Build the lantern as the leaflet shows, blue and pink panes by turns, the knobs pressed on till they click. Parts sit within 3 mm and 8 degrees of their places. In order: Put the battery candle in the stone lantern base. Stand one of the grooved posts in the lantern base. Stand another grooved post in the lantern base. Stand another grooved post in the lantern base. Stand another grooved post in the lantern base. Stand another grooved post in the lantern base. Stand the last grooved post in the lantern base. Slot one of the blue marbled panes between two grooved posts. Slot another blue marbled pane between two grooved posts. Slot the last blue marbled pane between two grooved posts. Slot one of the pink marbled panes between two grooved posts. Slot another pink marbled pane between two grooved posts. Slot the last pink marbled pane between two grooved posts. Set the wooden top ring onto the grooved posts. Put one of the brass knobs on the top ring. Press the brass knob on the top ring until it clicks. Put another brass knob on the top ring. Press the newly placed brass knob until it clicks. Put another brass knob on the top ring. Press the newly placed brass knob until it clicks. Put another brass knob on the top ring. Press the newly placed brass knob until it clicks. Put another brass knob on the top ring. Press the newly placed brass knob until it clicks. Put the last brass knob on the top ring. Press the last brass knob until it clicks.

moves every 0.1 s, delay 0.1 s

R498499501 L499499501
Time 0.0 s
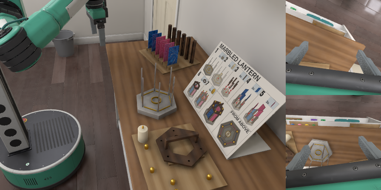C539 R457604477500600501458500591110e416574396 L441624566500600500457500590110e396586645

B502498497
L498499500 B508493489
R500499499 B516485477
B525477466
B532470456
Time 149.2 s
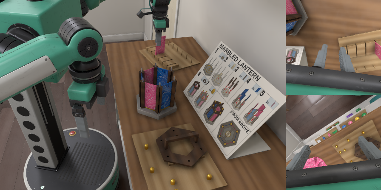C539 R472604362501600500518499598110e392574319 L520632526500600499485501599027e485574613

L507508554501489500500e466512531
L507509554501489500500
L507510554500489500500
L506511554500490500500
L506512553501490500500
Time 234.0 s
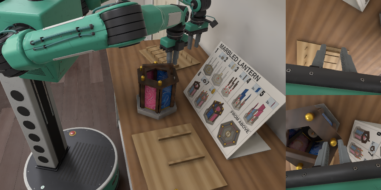C539 R533632476500600500582500557021e488556396 L563636522499600500415499447033e502568590

R499499499500500500488
hold
hold
hold
hold
R498503500
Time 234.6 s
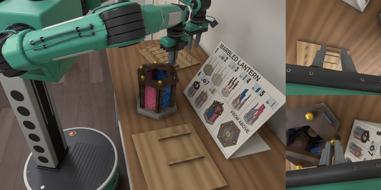C539 R533632476500600500582500557007e488556396 L563636522499600500415499447033e502568590

R498508499
R499510499
R499512499
R499512499
R499512499500500500513
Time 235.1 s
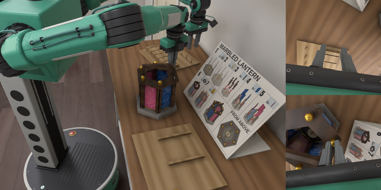C539 R533633476501600500582499557007e489557396 L562636522499600500415499448033e502568590

hold
R499507499
hold
hold
hold
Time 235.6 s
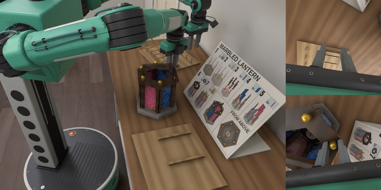C539 R533637476500600500582500557020e489558396 L563636522499600500415499447033e502568590

R500499499500500500480
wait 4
R499498499
R499497499
R499496499
hold
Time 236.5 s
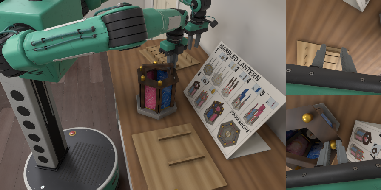C539 R533636476500600500582500557015e489558396 L563636522499600500415499447033e502568590

hold
R499496499501500500510
hold
hold
hold
R498495500
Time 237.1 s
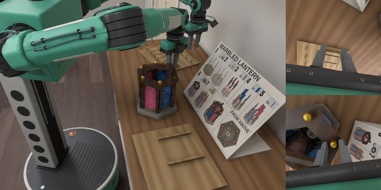C539 R533635476500600501582499557025e489558396 L563636522499600500415499447033e502567590

R499486500
R499472499
R498459498
R494461486500500500504e489480490
R487477467e485486471
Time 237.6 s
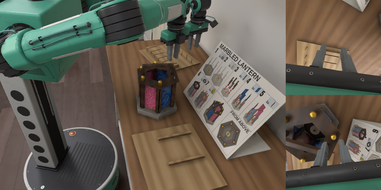C539 R533623476500600501582499557025e487553395 L563636522499600500415499447033e502568590

R483494451e483495457
R483502445
R485506444
R487509445
R489512446e478508459
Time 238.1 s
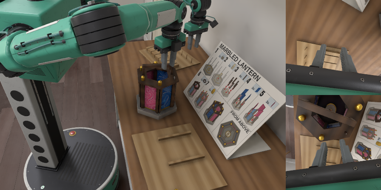C539 R525622447500600501582499557029e475551369 L563636522499600500415499447033e502568590

R491514446
R494516447
R496519447
R498521448e480516471
R500523449e481516474
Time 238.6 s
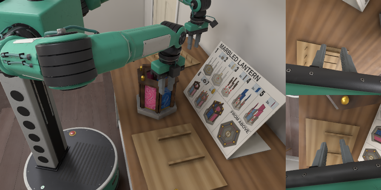C539 R523630421500600501582499557029e465556352 L563636522499600500415499447033e502568590

R502525451e483516478
R504526452
R505527452
R505527451
R505527451
